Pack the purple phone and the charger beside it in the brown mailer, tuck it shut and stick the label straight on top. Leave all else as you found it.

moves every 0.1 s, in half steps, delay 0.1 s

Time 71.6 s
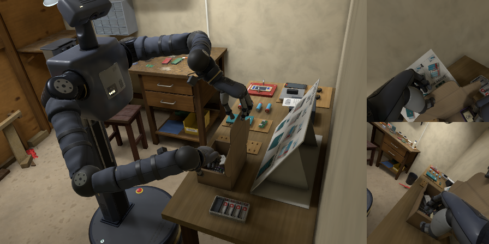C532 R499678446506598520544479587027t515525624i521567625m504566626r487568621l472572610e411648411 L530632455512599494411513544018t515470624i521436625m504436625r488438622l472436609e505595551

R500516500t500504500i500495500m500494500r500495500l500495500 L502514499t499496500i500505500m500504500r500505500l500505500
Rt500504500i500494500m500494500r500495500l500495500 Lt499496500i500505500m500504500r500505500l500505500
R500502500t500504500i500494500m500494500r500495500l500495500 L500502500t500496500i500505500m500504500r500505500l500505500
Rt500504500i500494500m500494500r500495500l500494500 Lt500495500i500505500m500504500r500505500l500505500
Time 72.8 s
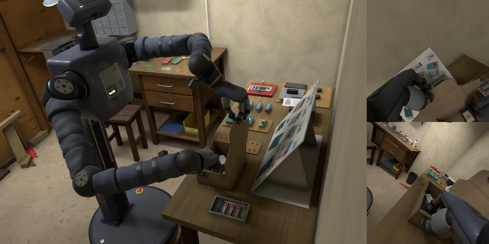C532 R499680446506598520543479588006t515533624i521553625m504553625r487554622l472555610e411649412 L530634455512599494411513545000t515461624i521448625m504447624r487447622l473446609e505597550

Rt501513496i500495498r500497499l501497499 Lt501486495i499507497m500502499l500502499
Rl501496499 L498500501499498498500i500508497
Rr500498499 L493502504495498489500
L485504510490498480500e507500522
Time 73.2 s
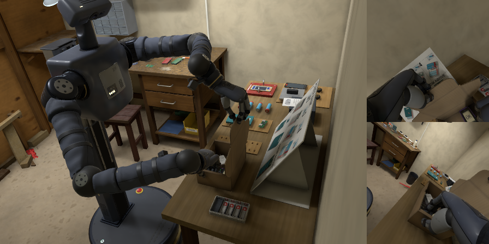C532 R499680446506598520543479588006t515533624i521553625m504554625r487554622l472555610e411649412 L530634455514599493412515544000t515461625i521448625m504447624r488447622l472446609e505597550

L479506511486498471500e507504522
Re500496496 L477510512482498464500e507510522
L475516513481498462500
Rt502514496l502496498 L477520512481498462500
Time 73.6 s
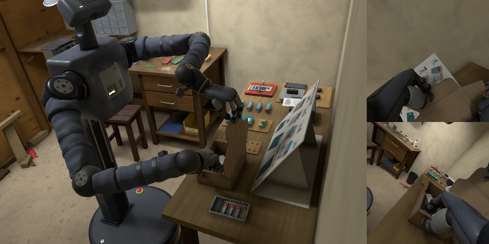C532 R499680446506598520543479588006t515533624i521553625m504554626r487554622l472554611e411648411 L526635457536592482418540541000t516461624i522448625m504447624r488447622l472445609e507598555

L479526511481498460500
L481532512481498460500
Re499500498 L483538511481498462500t500487496l502504499e496536490
L487542509481498462500e495536484
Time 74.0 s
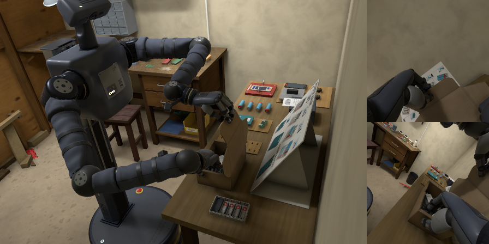C532 R499680446506598520543479588006t515533624i521553625m504554626r487554622l472554610e411648411 L522637459561573470435568533000t516460624i522447626m504446624r488447622l473445609e507604556

Rl503497499 L490542506481498462500e492544479
L493540504481498462500m500503499r500504498l500501500e490560485
L495538503480500461500e486578490
L497540502480500461500e482590497
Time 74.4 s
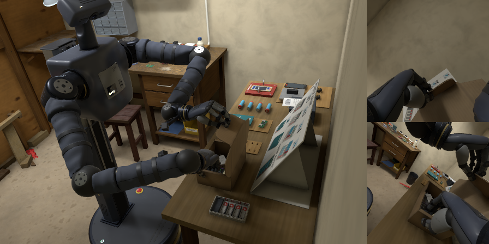C532 R499680446506598520543479588005t515533624i521554625m504554626r487554622l473555610e411648411 L520643460579547461457588521000t515460625i522447626m504446624r488447622l474448609e505613553

L499540503482498461500e477588498
L501540502484498463500e473584498
Rr501497499l501498499 L503536501484500468500e472574497
L504530500488500474500e475558497
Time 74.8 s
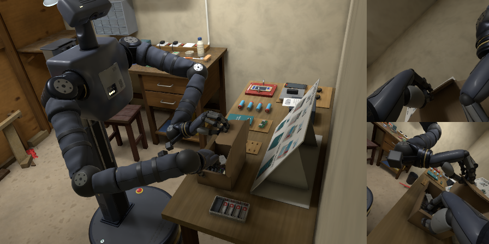C532 R499680446506598520543479588005t515533624i521554625m504554626r487555622l473555610e411648411 L519649461588517456484598507000t515461625i522447626m504446624r487447622l473448609e501631552

L504520500493498485500
hold
hold
hold
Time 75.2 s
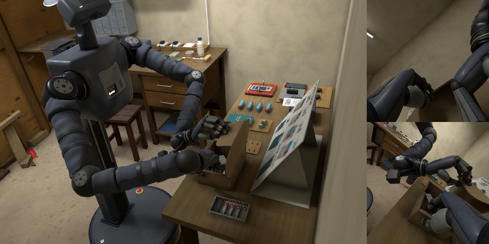C532 R499680446506598520543479588005t515533624i521554625m504554626r488555622l472555610e411648411 L519651461590506456494600502000t515461625i522447626m504446625r487447622l473448609e497638551

Rt501507498i500498499m500498499r500498499l501499499 L504500500504500507500t500493498i499504499m500502500r500501499
Rt500501500i500501500m500499500r500500501l500501500 L503494501507500515500t499500500i500501500m500501500r500501500e505502518
Rt500498500i500501500m500502500r500502500l500502500 L501490502509498518500t500502500i500499500m500498500r500499500l500498500
Rt500497500i500503500m500503500r500503500l500503500 L501488502509498518500t500503500i500497500m500497500r500497500l500497500e506502520
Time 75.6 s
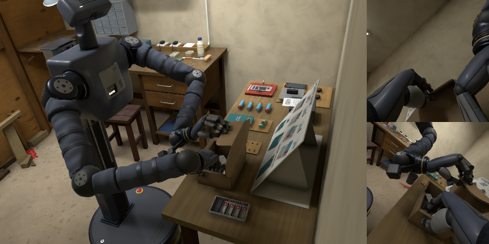C532 R499680446506598520543479588007t515532625i521555625m504554626r488555623l472556610e411648411 L519650461589513456488599505001t515462625i522446626m504446625r487447622l473448609e498638553

R500500500500500500500t500496500i500504500m500504500r500504500 L500484500509500518500t500503500i500495500m500496500r500496500l500495500e507498519
R501496502t500493500i500510500m500511500r500508499l501508500 L498484501509500518500t500507500i500491500m500492500r499489501l500492500e510490515
R501478502t500493500i500511500m500512500l499512500 L497482502509500518500t500511500i500483500m500490500r499484500l500489500
R500460500500502500500t500497500r500508499l500510500 L493482504510500520500t500509499i499486498m501488499r500486499
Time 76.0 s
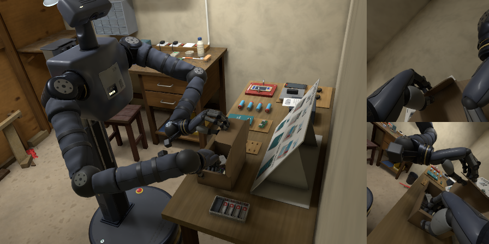C532 R499680446506598520544479588020t515527625i521562625m504562626r488561622l473562610e411648411 L519647461586527458475596512014t515467625i522438626m504439625r487439622l473441609e500637557

R494452499503510501500r500506500l500506499 L485478510510500520500i499494498m501488499r501494499l500493500
R490454499505520504500 L475472516509500518500i499502499m500496500r501501500l500495500
R483462496508532505500 L471460533509500513500i500503501m500502501l499495500
R481470496510540505500 L478452552506498506500l499497500e516474532
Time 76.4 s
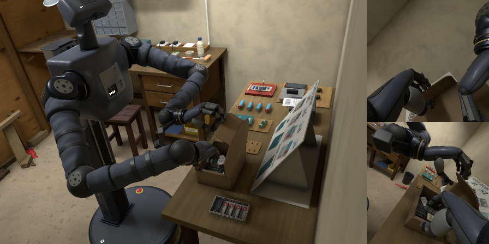C532 R497670446507597522553478582028t515525625i521568625m504569626r488568622l472570609e408646409 L515642464581542460462591519031t515475624i521430625m504428625r487430622l474431609e502635559

R480472494512546507500 L511450569504494495500e521466555
R483472492514548507500 L546450580502494489500i500501500e522458579
R490472488515548509500 L563448588502494485500e518454595
R498472482515546509500 L566448588501494483500e510456601
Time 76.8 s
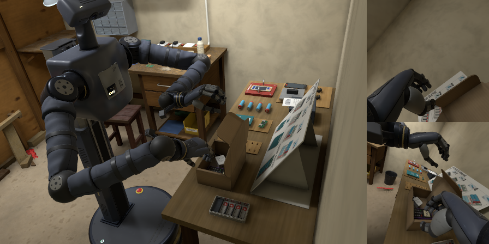C532 R493664444511595528579475556028t515525625i521568625m504569626r488569622l472571609e397645404 L519631480584540464465591520028t515475624i521431626m504431625r487431622l473429609e506628571

R505470475518546510500 L566450588501492483500e501462602
R511470472519546511500 L563450588501492483500e494460601
R516470469520546513500 L563448588501494483500e484460598
R521468465522546512500 L565448587502494485500e477460598
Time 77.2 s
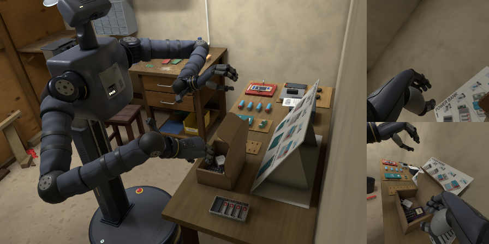C532 R495657439514592537595477522028t515525625i521568625m504569626r488569622l472571609e391642402 L534619499591529469476595520028t515475624i521432625m504431625r487431622l473429609e506618594

R522470464521546510500 L568452587501494490500e470460595
R523472466521546510500 L567458583500496500500
R523472466521546510500 L552480555498502520500
R526472467520546509500 L532502520496508538500
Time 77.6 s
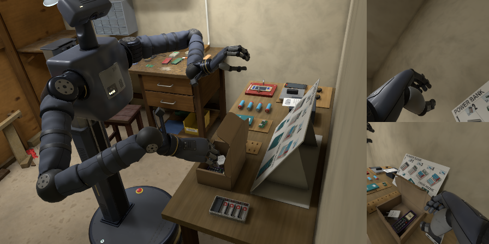C532 R500650432521587545598484485028t515525625i521568625m504569626r488569622l472571609e391640401 L548609518592527472478596520028t515475624i521432625m504431625r487431622l473429609e500610614

R528472466520546509500 L511520488495510548500
R530474465519544507500 L497534466496510550500
R528478470518540505500 L488538455495512548500e514484477
R524484478515536505500 L484540453493512549500e515484471
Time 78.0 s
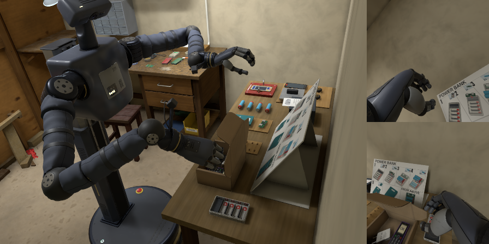C532 R507644424532581549587494452028t515525625i521568625m504569626r488569622l472571609e395639401 L550616514575556464448583520028t515475624i521432625m504431625r487431622l473429609e499606618

R522500493509524504500 L484542453493512549500e515488471
R521516508504514502500 L484544453495512548500
R515516509 L488544455495510548500
R507506503500502500500 L493542459493510549500
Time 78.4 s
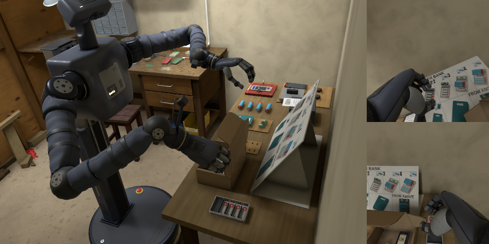C532 R512645424538579548578500438028t515525625i521568625m504569626r488569622l472571609e400640403 L545626503547577456423560522028t515475624i521432625m504431625r487431622l473429609e502604612

L496540467491508549500
L500536474489506550500
R498500501 L507534481488506548500e505496490
L512532485487504546500e505496492
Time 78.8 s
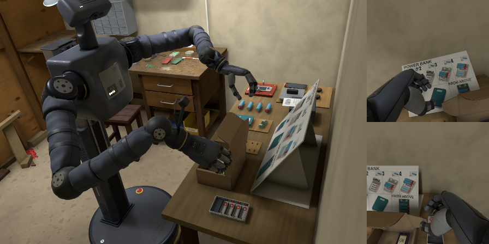C532 R512645424539579548578500438028t515525625i521568625m504569626r488569622l472571609e401641403 L544635495513584448407529524028t515475624i521432625m504431625r487431622l473429609e504604607

L511530488488502541500
L509528487489502535500
L504532483492500524500
L499534479496500512500
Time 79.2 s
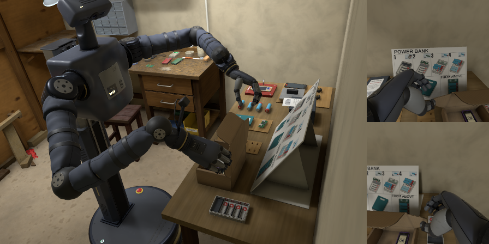C532 R512645424539579548578500438028t515525625i521568625m504569626r488569622l472571609e401641403 L545641492488580441403503524028t515475624i521432625m504431625r487431622l473429609e505605605

L498522485499500506500
L498506494
hold
hold
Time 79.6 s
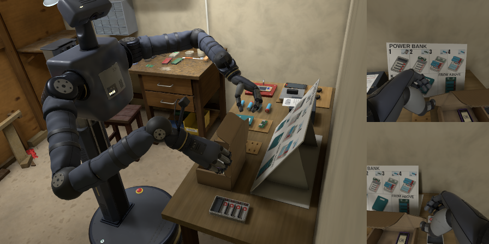C532 R512645423538579548578500438028t515525625i521568625m504569626r488569622l472571609e401641403 L545645489485578440403500524028t515475624i521432625m504431625r487431622l473429609e505607602

hold
R505508504t500506500i500496500m500495499r500496500l500496500 L498508494t500497500i500505500m500504500r500505500l500504500
R508516509t500507500i500495500m500494499r500495500l500495500 L497516488t500496500m500505500r500506500l500505500
R512522511t500507500m500494500r500495500l500495500 L496522483t500496500i500505500m500505500r500506500l500505500
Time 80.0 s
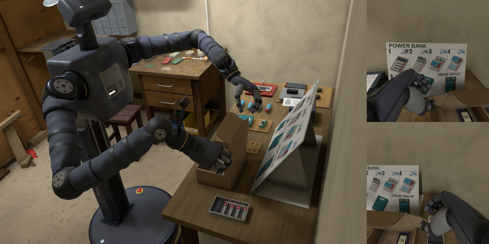C532 R513646424538579548578500438024t515528625i521566625m504567625r488567622l472569609e401641403 L544646489485579440403500524025t515474624i521434626m504433625r487434622l473431609e506607602

R515522512t500506500i500495500m500495500r500495500l500495500 L497524481t500496500i500506500m500505500r500506500l500505500
R513524513503498501500t500505500i500495500m500495500r500495500l500495500 L497524481t500496500i500505500m500505500r500506500l500505500
R513524513t500505500i500495500m500495500r500495500l500495500 L495522482500498500500i500506500m500505500r500506500l500505500
R511520510t500505500i500495500m500495500r500495500l500495500 L496518483t500496500i500506500m500505500r500506500l500505500
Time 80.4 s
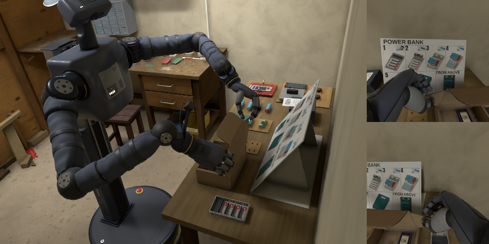C532 R516651427538579549579501438010t515535625i521560625m504560625r488560622l472562609e403644405 L544652485485578440403500524013t515469624i521441626m504440625r487441622l473437609e506610598

R507514507t500505500i500495500m500495500r500495500l500495500 L497514488t500496500i500506500m500505500r500506500l500505500
R504508507t500501500i500495500m500495500r500497500l500495500 L497508492t500496500i500506500m500505500r500500499l500505500
Rt500500499i500494500m500495500r500500499l500495500 Lt500496500i500505500m500505500l500505500
Rt500507498i499498499m500499499r500498499l501495500 Lt500499500i500502499m499500500r501502499l500507500
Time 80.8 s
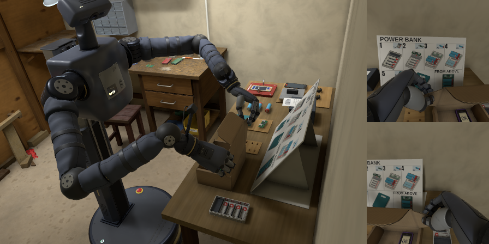C532 R517654428538578549579501438002t515537625i521554626m504554626r487557622l472556609e404645407 L543654482485579440403500523003t515465624i521447626m504446625r487445622l473444609e507612596

Rt501513496i499497498 Lt500495498i500504498m500500499r501501500
R500500500t502518494i499496497m500498498r500499500 Lt501490496i499505497m500502498
Ri500495497m501496498r500497499l500499500 Lt502486494i499504497r500501500
Rt502514495i500494497 Lt502486495
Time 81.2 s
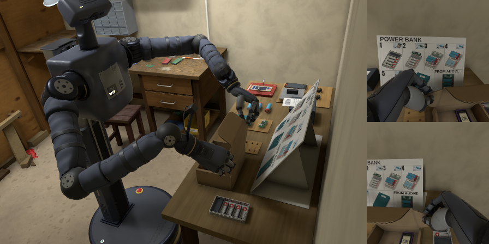C532 R517654428538579549579501439000t515540624i521553625m504555625r487557622l473552609e404645407 L543654482485579440403500523000t515464624i521451625m504447624r488445622l473450609e507612596

Lt501486496i500507497m500503499r500502499l500501500
R499498498r501497499 Lt501488497r500503499
Li500509497m500504499l500501500
hold
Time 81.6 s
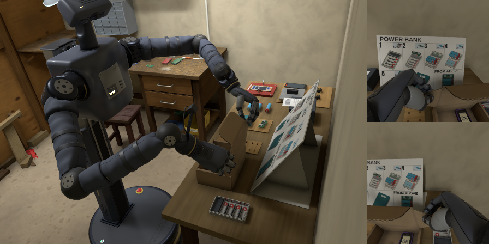C532 R517654428538579549579501439000t515540624i521553625m505555625r488556622l472551609e404645407 L543654482485579440403500524000t515462624i521449626m504447625r487446622l473451609e507612596

hold
R492498503499512498500 L493500504500488500500e500498500
R485498507499526498500 L485502507500474500500e501502497
R483500511501532497500 L478502507498470501500
R484500512504532495500 L477502505494468502500
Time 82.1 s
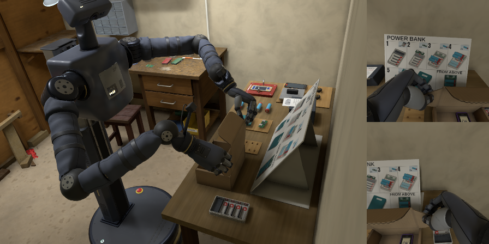C532 R515654429544578544571500429000t515540624i521553624m505555625r488557622l472551609e403647407 L541654483493578438401500512000t515462624i522449625m504447625r487446622l473451609e507612595

R485500514508532490500e490522514 L479502501488468500500
R487502518512534485500 L478504500483466499500
R488504522513534482500 L473504496477466498500
R490504525511536481500 L473504491476464496500
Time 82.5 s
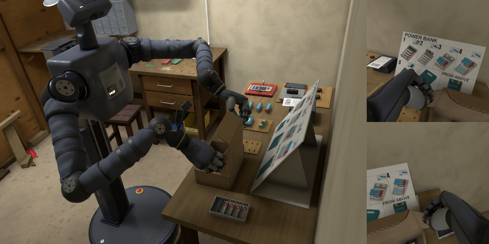C532 R513654431561571535551499414000t514540624i521553624m505555625r488557622l472551609e401652410 L538654484510572431401500486000t515462624i522449625m504447625r487445622l473451609e507618594

R494504528510538479500 L473504487478462495500
R496504531509538477500 L469506482477462493500
R498506534508538476500 L470506479475462490500e486564438
R500506538505540475500 L471506476476460489500e474582426
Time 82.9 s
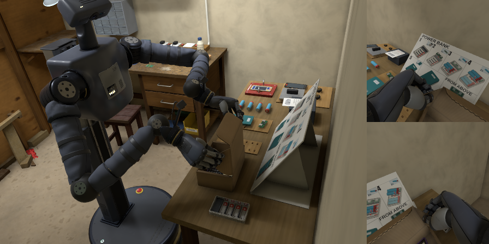C532 R512654436579558519524499403000t515541624i521556625m505554625r488554621l472551609e402663420 L534655482534558426409500458000t515461624i522448626m504447625r488447621l473451609e505628587

R503506538503538482500 L474504474485460491500e463586417
R505506537501534490500 L476504473491464494500e461574416
R498508530501520494500t500512496i499492498 L475508483496478498500e467552445
R489512524502506499500 L473512496e475536480
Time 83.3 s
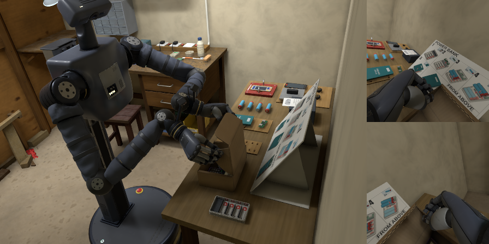C532 R512655441588548496496500400000t517541624i521557626m505555625r488554621l472551609e408671435 L530655478557548434425500434000t516461624i522446627m504448624r488448621l473451609e499644571

R481516522t499512496i499490497 L471516502e476536499
R476520522 L469520503e473540506
R477524520 L470526505e470542509
R479528516499494503500 L473530506501506502500e469542515
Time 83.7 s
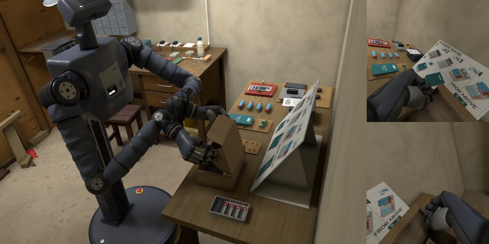C532 R507658444588547494493500400000t516541624i521558626m505555625r488554621l472551609e405673438 L524658481559548435426500433000t516462624i522446626m504448625r488448621l473451609e493652570

R481532515499490503500 L478532507501510502500e469540522
R484532512499488503500 L481532507503512501500e468536528
R488532508501488502500 L485532507503512501500e473530529
R490528504501488502500 L490530506501512502500e481520529
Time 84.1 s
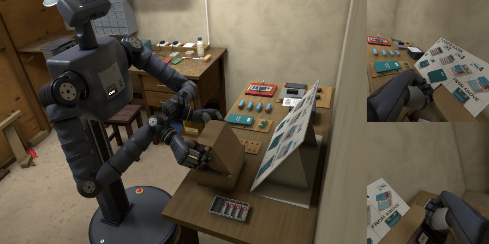C532 R502663445588547498498499400000t515541624i521558626m505555625r488554621l472551609e398675436 L520663483556547432423500436000t516462624i522446626m504448625r488448621l473451609e487660574

R492526503500488504500 L494526506502512503500e488510526
R498520504500488504500i499489496 L499520506502510503500
R500514504 L499516503
L500510500503504501500t499486495m500501499
